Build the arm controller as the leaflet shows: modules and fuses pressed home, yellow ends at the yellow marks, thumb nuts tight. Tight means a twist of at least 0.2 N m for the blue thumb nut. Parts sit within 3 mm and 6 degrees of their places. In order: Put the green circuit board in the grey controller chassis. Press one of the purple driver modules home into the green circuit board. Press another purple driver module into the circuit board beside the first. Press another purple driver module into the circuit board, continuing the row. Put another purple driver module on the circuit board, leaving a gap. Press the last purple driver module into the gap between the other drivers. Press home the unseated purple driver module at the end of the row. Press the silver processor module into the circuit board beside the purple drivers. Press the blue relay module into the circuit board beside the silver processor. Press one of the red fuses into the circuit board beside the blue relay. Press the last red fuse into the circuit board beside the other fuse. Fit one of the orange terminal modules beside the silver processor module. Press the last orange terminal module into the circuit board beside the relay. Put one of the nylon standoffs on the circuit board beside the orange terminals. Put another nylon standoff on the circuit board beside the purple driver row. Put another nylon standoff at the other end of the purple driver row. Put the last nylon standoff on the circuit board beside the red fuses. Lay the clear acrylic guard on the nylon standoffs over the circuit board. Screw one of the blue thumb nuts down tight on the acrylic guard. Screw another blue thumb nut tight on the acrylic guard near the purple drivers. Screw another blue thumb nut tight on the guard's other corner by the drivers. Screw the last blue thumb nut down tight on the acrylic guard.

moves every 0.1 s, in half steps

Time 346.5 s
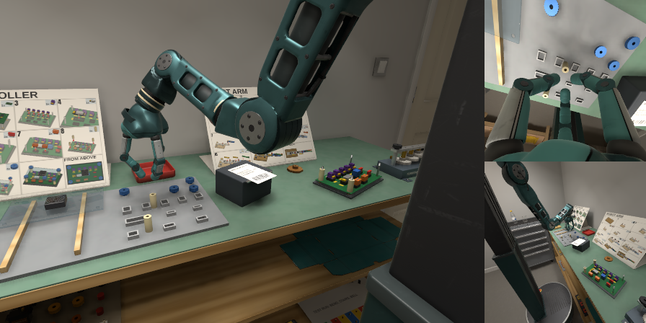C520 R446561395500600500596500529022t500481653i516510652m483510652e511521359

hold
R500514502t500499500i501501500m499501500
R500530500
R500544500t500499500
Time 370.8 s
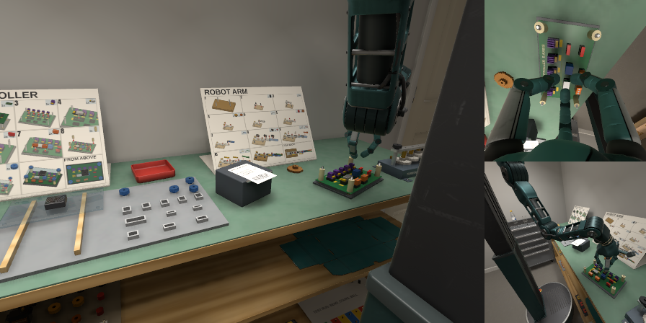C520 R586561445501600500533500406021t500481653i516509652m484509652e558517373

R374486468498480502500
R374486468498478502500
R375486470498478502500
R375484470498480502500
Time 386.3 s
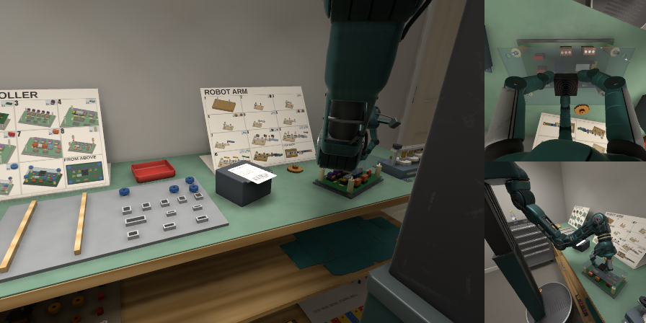C520 R587564444500600499402500481042t500472652i527515652m475514652e553540387

R498508500i483486492
Ri483486492
R500500498i483486492
Ri483486492
Ri483486492
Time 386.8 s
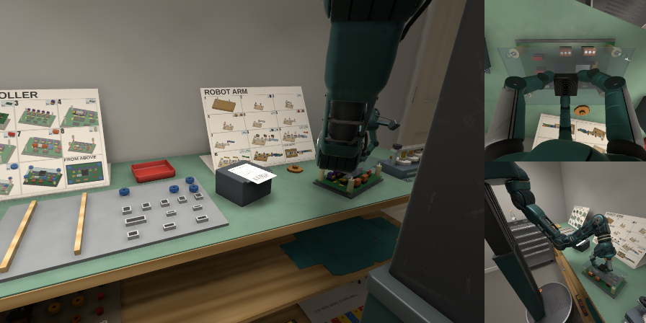C520 R587565444500600500402500481042t500472652i527515652m475514652e552541387

Ri483486492
R500502500i483486492
R500508500500500498500i483486492
R500514500i483486492
R500514500i483486492
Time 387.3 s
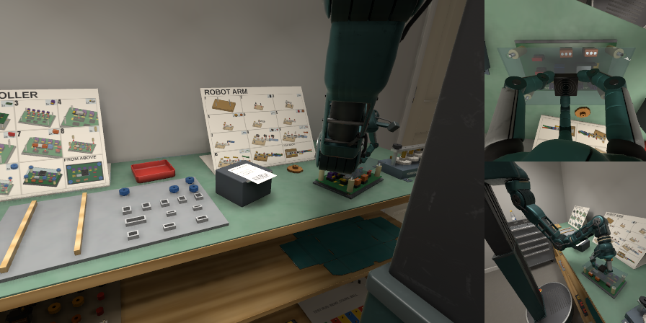C520 R588567444501600500402501481042t500472652i527515652m475514652e552541386

R500510500i483486492
Ri483486492
R500500500502500500500i483486492
Ri483486492
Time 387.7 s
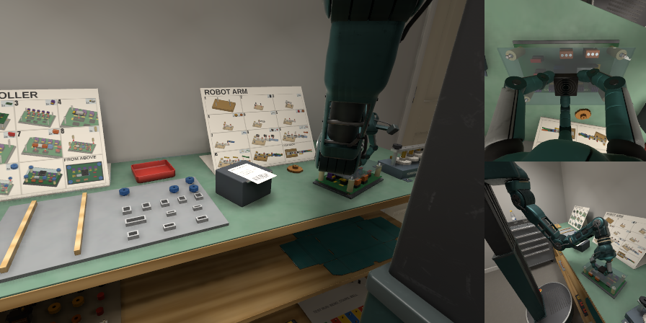C520 R588568444501600500402501481042t500472652i527515652m475514652e552542385

Ri483486492
R500500500i483486492
R500504500i483486492
R500506500i483486492
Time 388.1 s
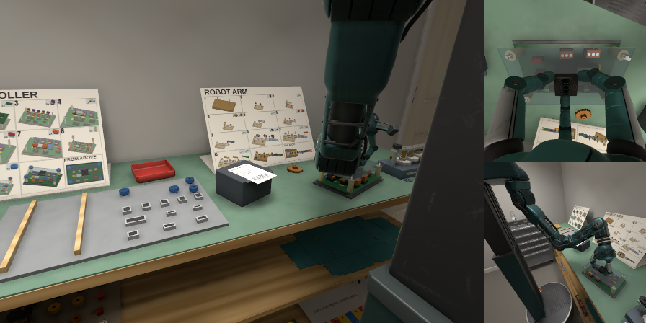C520 R588569444501600500402501481042t500472652i527515652m475514652e552542385

Ri483486492
Ri484486492
Ri483486492
Ri484486492
Rt500508498i491492497m509495497
Rt500499500i499500500m501500500
Ri501500500m499500500
Rt500499500i501501500m499501500
Rt500499500i502501500m498501500
Rt500498500i502501500m498501500
Rt500497500i503502500m497502500
Rt500497499m497502500
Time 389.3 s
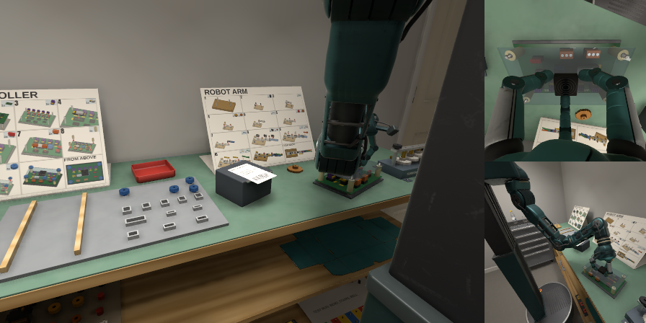C520 R588569444501600500402501481048t500468653i529517652m473516652e552542385

Ri503502500m497502500
hold
hold
Rt500501500
R498492500
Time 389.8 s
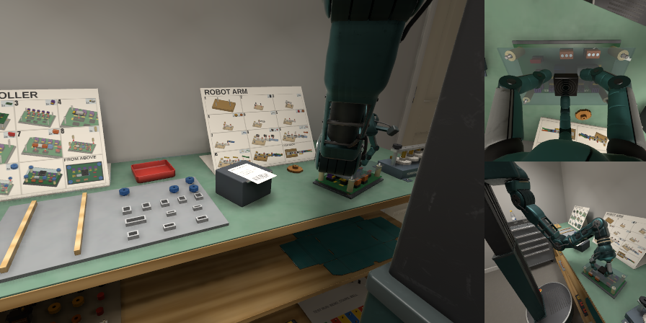C520 R588569444501600500402501481053t500466652i531518652m470517652e552542385

R498474500
R482458499500490500500t500499501i499500501m500500501
R451448497500476500500i498499501
R417456493500464500500
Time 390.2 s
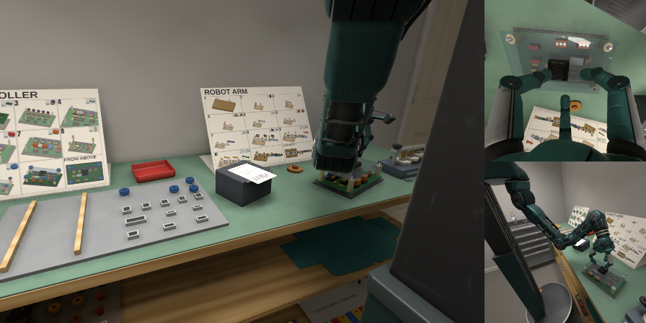C520 R580560444501600501405501469053t500466653i531518653m470517652e550541386

R392478489498454500500t500499500
R378496488498448500500
R373500485500448502500
R373500483500448502500
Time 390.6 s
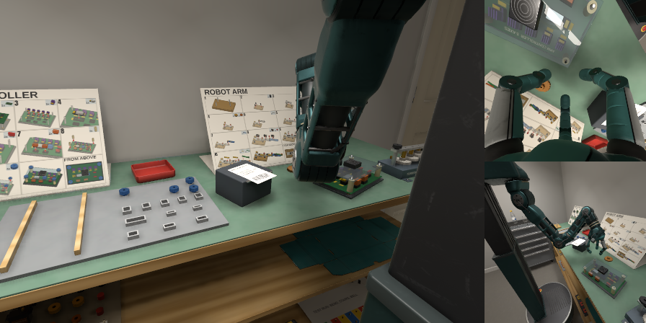C520 R554558441501600501423501436053t500465653i530517653m470517653e539546382

R371500483498448502500
R366500480498446502500
R363502476498446502500
R363502474500448502500
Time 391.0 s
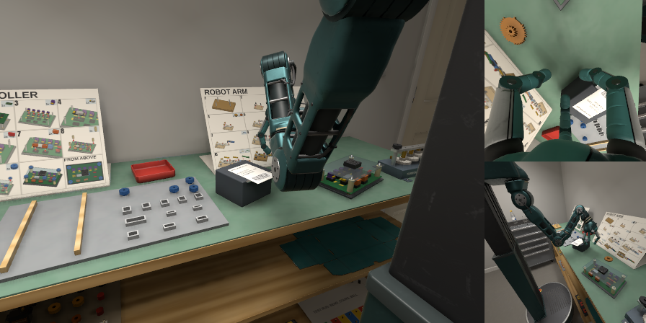C520 R525558436501600500454501411053t500465653i530517653m470517653e528548376

R362500471500448502500
R360500467498446502500
R359500465498448502500
R357500463498448502500
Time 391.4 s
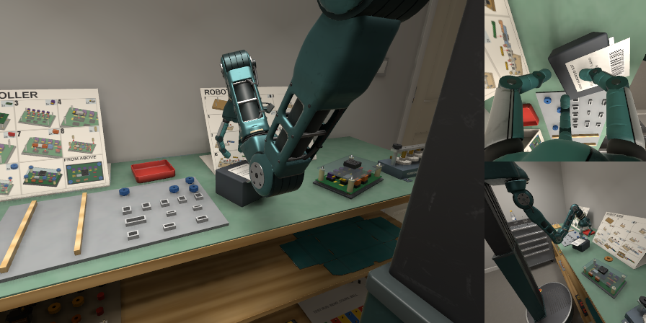C520 R494558428501600500493500400053t500465653i530517653m470517653e518548372

R359500461500448502500
R360500457500448502500
R359498453498448502500
R376500456498454502500
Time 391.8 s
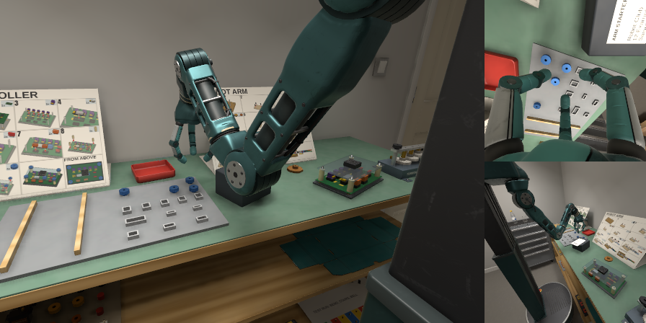C520 R464558419501600500531500405053t500465653i530517653m470517653e506546369

R404500465500464502500
R441500478500478502500
R476498492498490502500
R496500499
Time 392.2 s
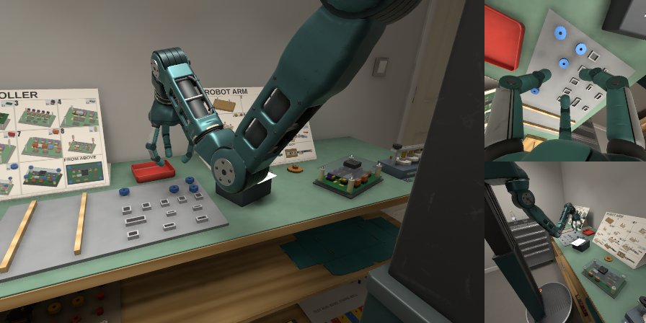C520 R454558414501600500545500411053t500465653i530517653m470517653e500544367

hold
hold
R500512502500506500500t500505500i495497500m504497500
R498528502500510500500
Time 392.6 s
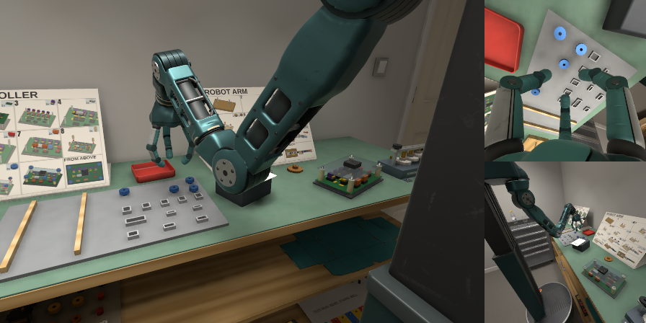C520 R454560415500600500542500409049t500467653i528516653m472516653e500544367

R499550504500516500500t500505500i495497500m504497500
R501562506502522502500t500505500i495497500m505497500
R501554504502518502500t500505500
R500538502500512500500t500509497i489494496m511494496
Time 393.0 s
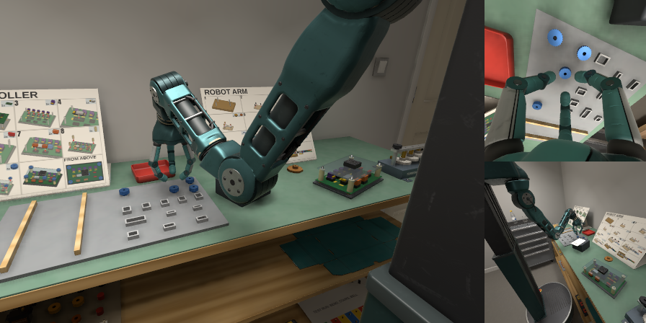C520 R453572416500600500530500405036t500474652i522513653m477513653e504547364

R500518502500506500500t500502500i499499500m502499500
R500506500
hold
hold
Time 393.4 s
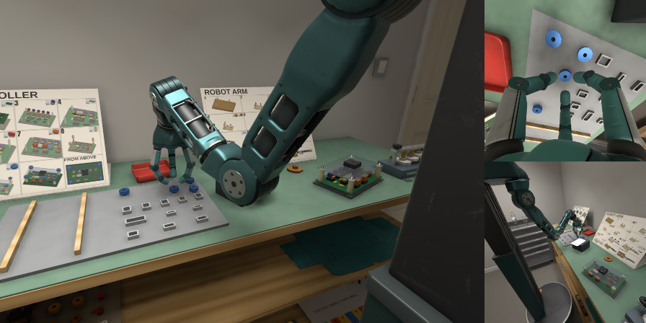C520 R454573416500600500528500404033t500475652i521512653m479512652e504547363

R498510500
R498524498
R500530498
R500530500500502500500
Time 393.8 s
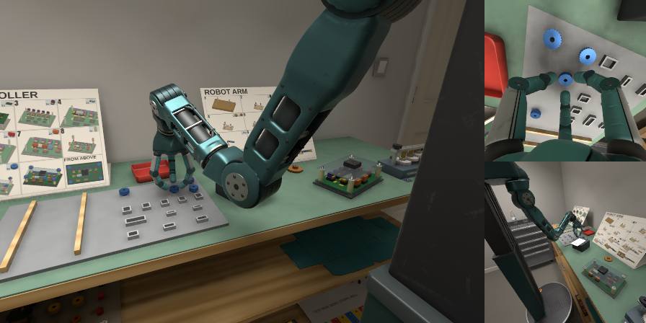C520 R453578415500600500528500404033t500475652i522512653m479512652e505548362

R502524500
R500516500500500500500
R500508500
hold
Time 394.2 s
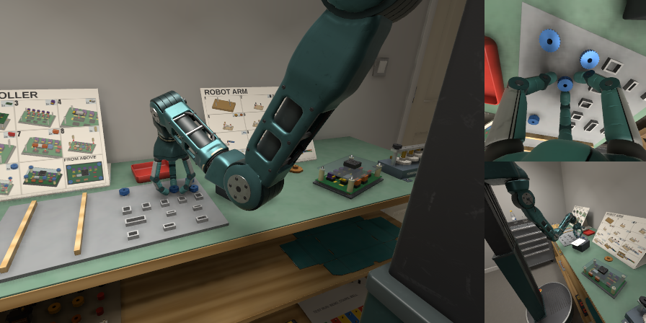C520 R453581415500600500528500404033t500475652i522512653m479512652e506549361

hold
Rt500503500i497498500m502499500
Rt500505500i495497500m504498500
Rt500505500m504497500
Rt500505500i495497500m504497500
Rt500505500i495497500m505497500
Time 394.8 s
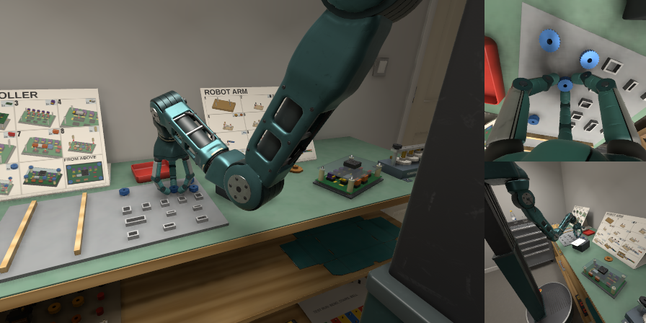C520 R453581415500600500528500404024t500480653i517510653m482510653e506549361

Rt500501499i498499499m501499499
Rt500505497i493496496m506496496
Rt500509495i488493493m511493493
Rt500511495i486492492m514492493
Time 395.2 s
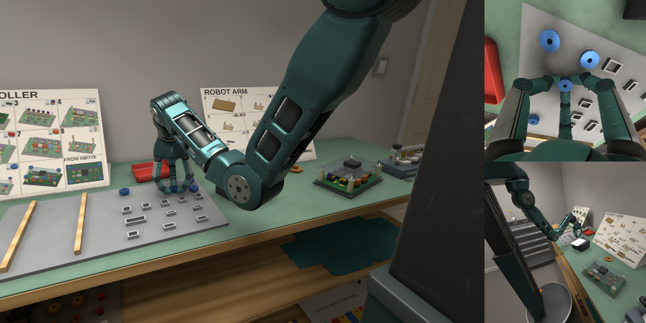C520 R453581415500600500528500404021t500481652i516509652m483510652e506549361

hold
hold
hold
R500498500
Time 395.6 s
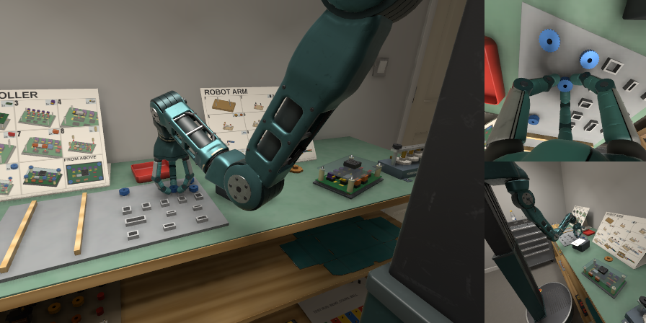C520 R453581415500600500528500404020t500482652i516509652m484509652e506549361

R500492500
R500486500
R500480500
R500476500
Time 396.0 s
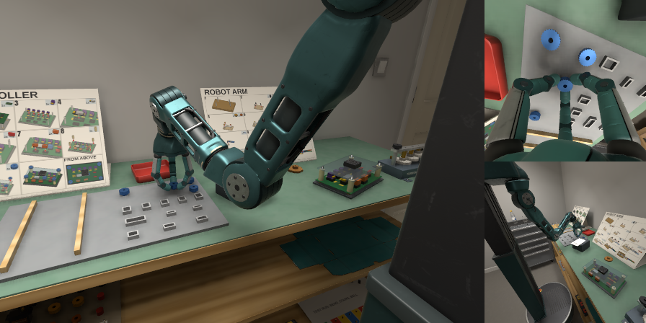C520 R453578415500600500528500404020t500482652i516509652m484509652e506548362

R500484500
hold
R500500500
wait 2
R500492500e500492500
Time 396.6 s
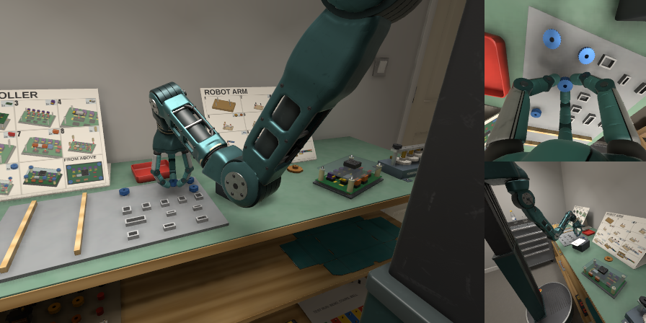C520 R453576415500600500528500404020t500482652i516509652m484509652e505548362

R500478500e500480500
R500464500e500466500
R500454500e498458500
R500446500e496456503
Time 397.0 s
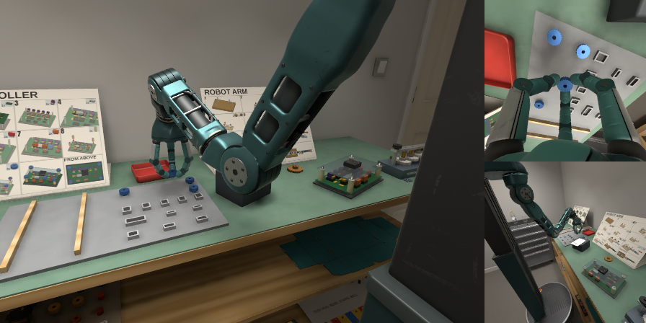C520 R453568415500600500528500404020t500482652i516509652m484509652e505541362

R500452500e498458502
R500460500e500460500
R500462500e502460500
R500458500e500460500
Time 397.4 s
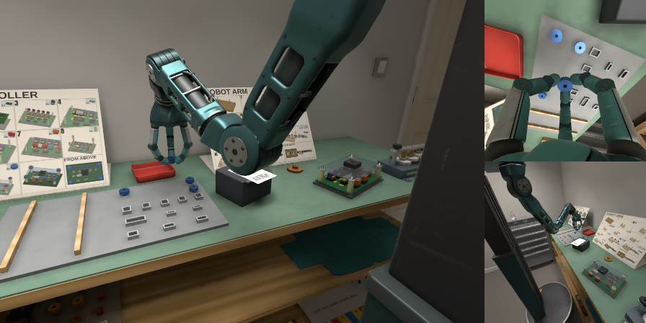C520 R453558415500600500528500404020t500482652i516509652m484509652e504532363

R500460500e500460500
R500462500e502460500
R500462500e502460500
R500462500e502460500
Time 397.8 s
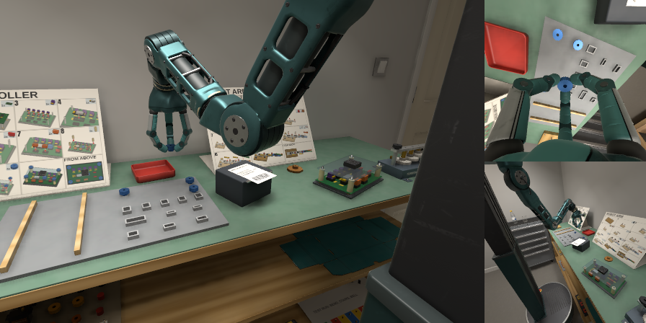C520 R453550415500600500528500404020t500482652i516509652m484509652e505523363

R500470500e504462497
R500484500e506476497
hold
hold
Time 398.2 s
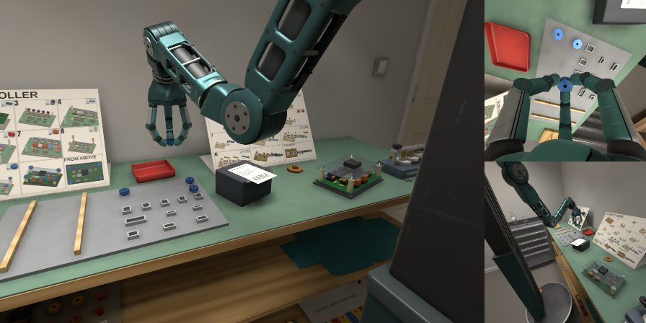C520 R453547415500600500528500404020t500482652i516509652m484509652e505518362

R500500500
hold
R502500500
R520502507500504500500
R544504518500508500500
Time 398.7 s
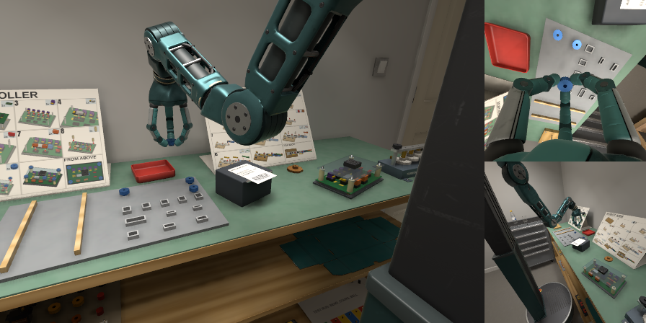C520 R455547416500600500527500404020t500482652i516509652m484509652e506519362

R577508533500514500500
R606512546500518500500
R621516551500522500500
R623516550500524500500
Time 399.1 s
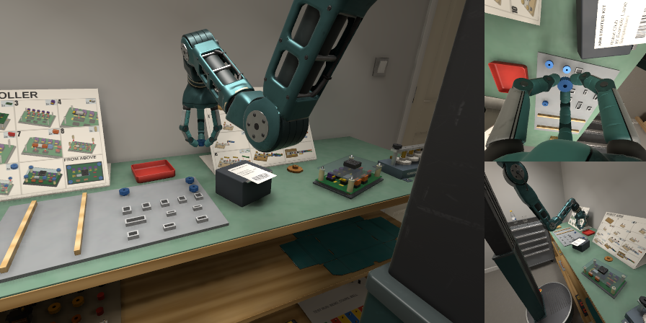C520 R476550425500600500514500401020t500482652i516509652m484509652e516522362

R621514547500522500500
R623514548502522498500
R623516548502522498500
R621516547500522498500
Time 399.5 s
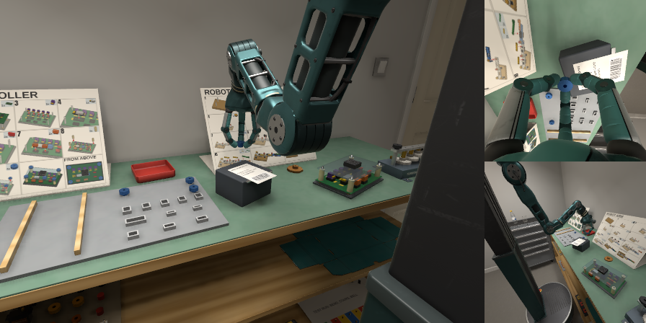C520 R502553435499600500497500400020t500482652i516509652m484509652e526524363

R622516547500524498500
R622514547502524500500
R620514545502522500500
R620514545502522498500
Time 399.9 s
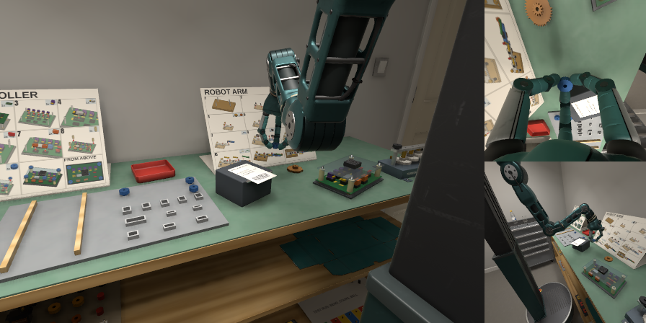C520 R529556445499600500480500402020t500482652i516509652m484509652e533523367

R622514545500522498500
R620516543500522498500
R602514536502520498500
R576510529502516498500
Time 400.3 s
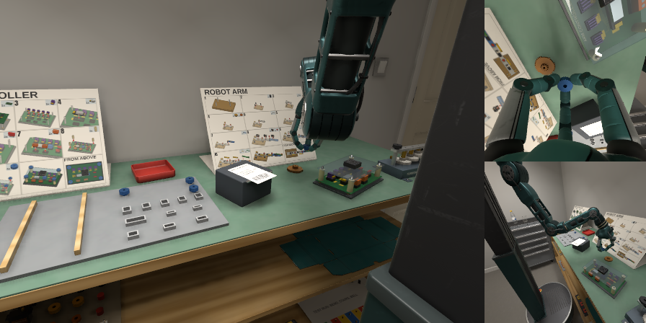C520 R554560454499600499464499407020t500482652i516509652m484509652e541520375

R544504516i488492493m512492493
Ri488492493m512492493
R500498500502500500500i488492493m512492493
Ri488492494m512492494
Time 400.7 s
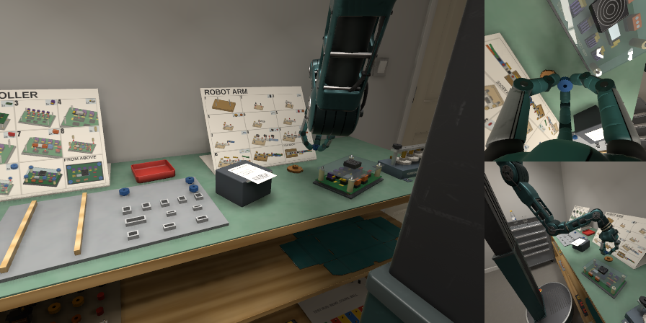C520 R560560456500600500461500408020t500482652i516509652m484509652e543518377

Ri488492494m512492494
Ri488492494m512492494 B495500500
Ri487491493m512491494 B482500500
Ri487491493m512491494 B467500501
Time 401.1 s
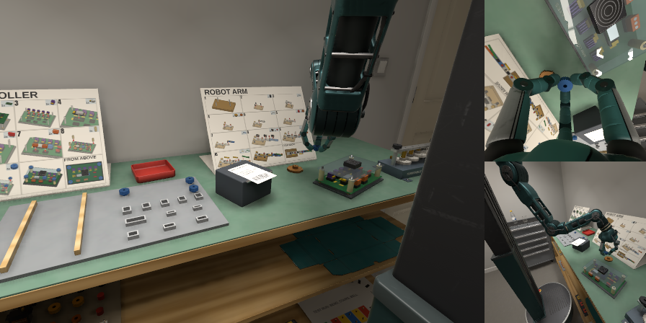C520 R561561455500600500461500408020t500482652i516509652m484509652e544518374

Ri487491493m512491493 B455500501
Ri488491493m512491493 B447500501
Ri488491493m512491493 B443500502
Ri488491493m512491493 B446500502
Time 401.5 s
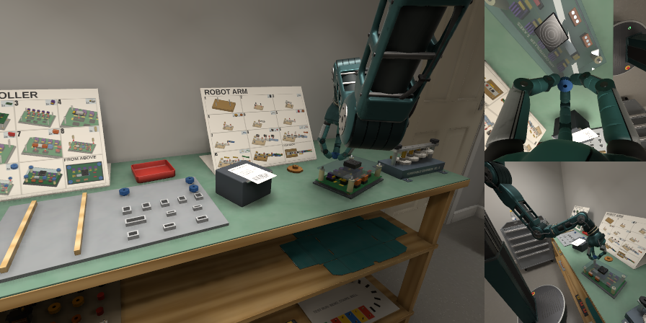C520 R571560434500600500461500408020t500482652i516509652m484509652e554518355

Ri488491493m512491493 B454500501
Ri488491493m512491493 B465500501
Ri488491493m512491493 B480500501
Ri488491493m512491493
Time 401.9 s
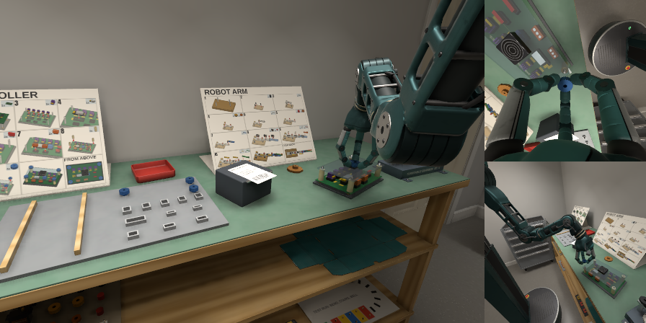C520 R578560420500600501462501408020t500482652i516509652m484509652e561518341

Ri488491493m512491493
Ri488491493m512491493
Ri488491493m512491493
Ri488491493m512491493
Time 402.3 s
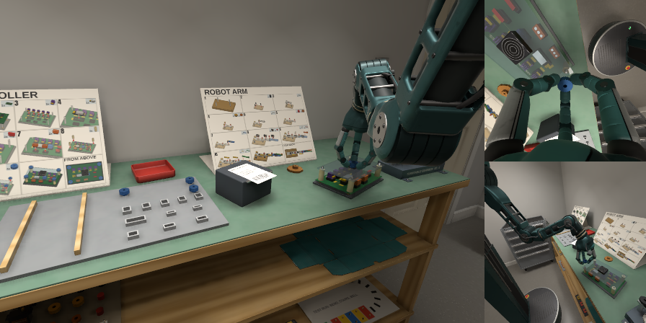C520 R577561421500600500462500408020t500482652i516509652m484509652e561518341

Ri488491493m512491493
Ri488491493m512491493
Ri488491493m512491493
R498502502i488491493m512491493
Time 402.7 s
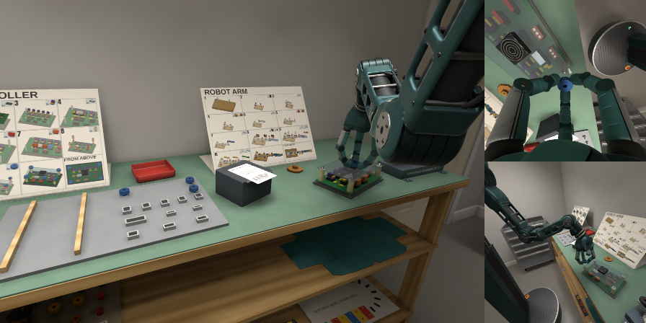C520 R578560421500600500462500408020t500482652i516509652m484509652e561518341

Ri488491493m512491493
R502506500i488491493m512491493
R504518499i488491493m512491493
R504528501500502500500i488491493m512491493
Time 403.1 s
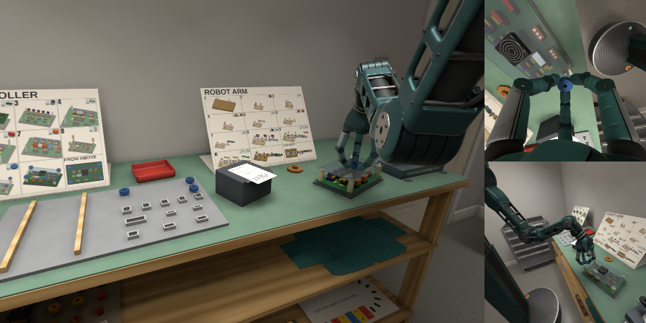C520 R578562421500600500462500408020t500482652i516509652m484509652e561519341

R502530502i488491493m512491493
R500526502i488491493m512491493
R500522502i488491493m512491493
R500514500i488491493m512491493
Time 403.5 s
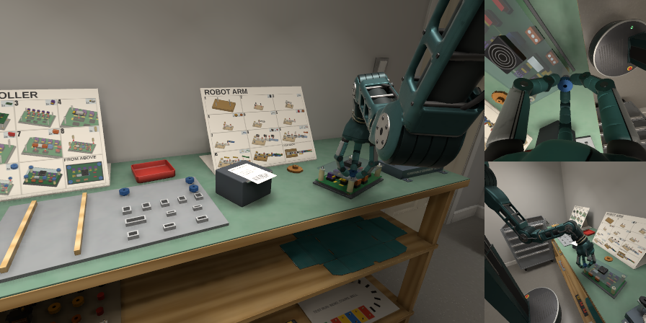C520 R578568421500600500461500408020t500482652i516509652m484509652e561519340

Ri488491494m511491494
Ri488491494m511491494
Ri488491494m511491494
Ri488491493m511491494
